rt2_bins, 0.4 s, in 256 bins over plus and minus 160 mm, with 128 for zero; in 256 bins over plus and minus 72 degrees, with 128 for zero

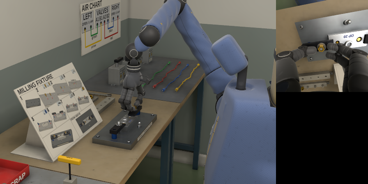R 516 -8 70, 0 0 -100, 35 94 0, 27, tips 0 -27 159, 15 23 160, -15 22 160. Base. Camera 134 1724 766, 19 -92 -33, -98 -21 2

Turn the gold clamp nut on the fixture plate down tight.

0 129 131 128 127 128 202 214 128 131 128 128 127 128 128 128 128 128 128 128
